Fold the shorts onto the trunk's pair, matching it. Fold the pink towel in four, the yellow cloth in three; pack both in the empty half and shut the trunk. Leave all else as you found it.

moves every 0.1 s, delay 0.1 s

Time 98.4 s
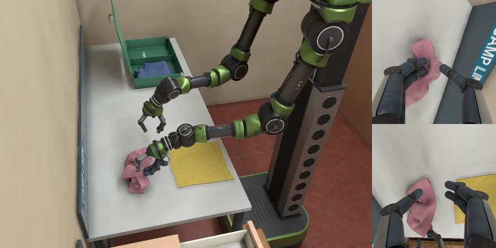C540 R462758546492600498598509516043t500469645i512530647m488529647e558705596 L456763487442579479426439472024t500520644i512479646m488479646e585708506

L499499500t500500501i500501500m500501500
Lt500491497i500508498m500508498
L500499500t500506503i500498502m500498502
Lt500498500i500502500m500502500
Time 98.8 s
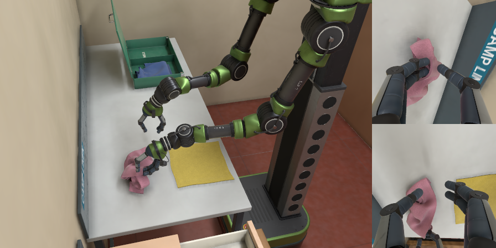C540 R462758546492600498598509516043t500469645i512530647m488529647e558705596 L455763487443579479426439472015t500515643i512483645m488483645e584708506

Lt500504503i500499502m500499502
L501500500t500497500i500502500m500502500
Lt500489496i500508498m500509497
Lt500499500i500501500m500501500
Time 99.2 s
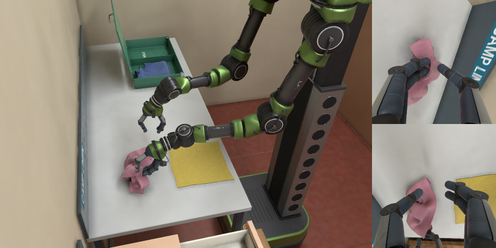C540 R462758546492600498598509516043t500469645i512530647m488529647e558705596 L455763487443579479426439472015t500516645i512484646m488484646e584708506

Lt500504502i500499501m500498501
Lt500505503i500499502m500498502
Lt500498500i500502500m500502500
L500500500t500489495i500508497m500508497
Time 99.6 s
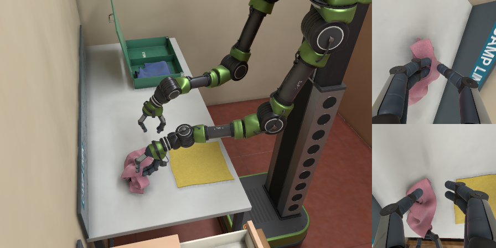C540 R462758546492600498598509516043t500469645i512530647m488529647e558705596 L455763487442579479426439472012t500514645i512486646m488485646e584708506

Lt500498500i500503500m500503500
Lt500497499i500503499m500503499
Lt500492497i500507498m500507498
Lt500485493i500512495m500512495
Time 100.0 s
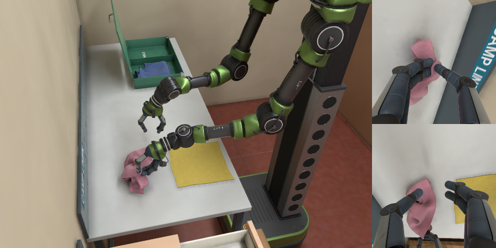C540 R462758546492600498598509516043t500469645i512530647m488529647e558705596 L455764487443579479426439472002t500509644i512491645m488490645e584707506

Lt500479488i500517492m500518492
L501500501t500476485i500520490m500520490
Lt500477485i500519490m500521489
hold
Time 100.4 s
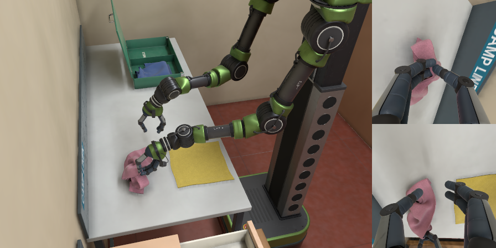C540 R462758546492600498598509516043t500469645i512530647m488529647e558705596 L455764487443579479426439472000t500504642i512495644m488493644e584707506

hold
L501499500
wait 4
L502495500499499500500
L503491500499498500500
L504487500500497500500
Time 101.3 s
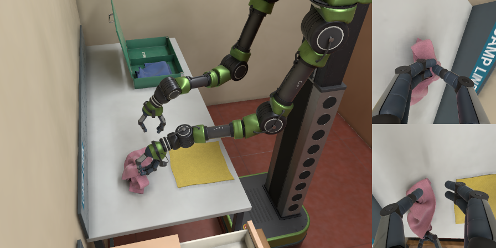C540 R462758546492600498598509516043t500469645i512530647m488529647e558705596 L455763487443579478426439472000t500504642i512496644m488493644e584707506

L505484499500496500500
L507482498500496499500
L508480498500495499500
L508479497501494499500
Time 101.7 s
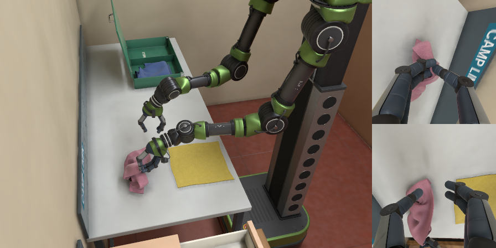C540 R462758546492600498598509516043t500469645i512530647m488529647e558705596 L457759486444579476427439469000t500504642i512496644m488493644e586708506

L509479496501494499500
L510480494501494499500
L511480494501494499500
L511481493500494499500
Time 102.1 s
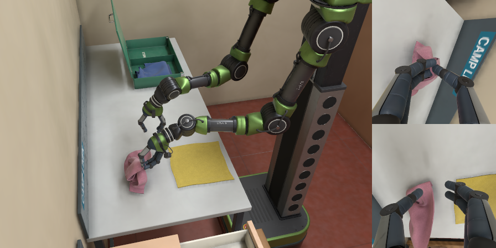C540 R462758546492600498598509516043t500469645i512530647m488529647e558705596 L460752485447580473429440463000t500504642i512496644m488493644e588709506

L510481492500494499500
L510484492500494498500
L510485492501495498500
L510488493501495499500
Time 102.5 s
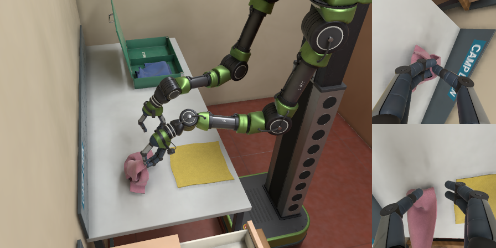C540 R462758546492600498598509516043t500469645i512530647m488529647e558705596 L463746482450581470430442458000t500504642i512496643m488493644e590709506

L508490494
L506493496500498500500
L503496498
hold
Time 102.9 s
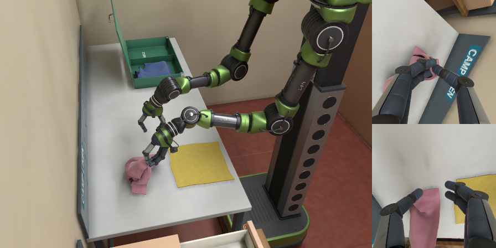C540 R462758546492600498598509516043t500469645i512530647m488529647e558705596 L465743480452582469432442455000t500504642i512496643m488493644e591709506

hold
hold
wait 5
R501503494
R501506487
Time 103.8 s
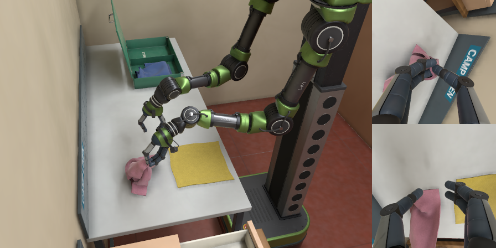C540 R462758546492600498598509516043t500469645i512530647m488529647e558705596 L465743480452582468432442455000t500504642i512496643m488493644e591709506

R501510479501499499500
R502512475i500499500m500499500
R502515472501499498500t500501500
R502516471500499498500t500500501
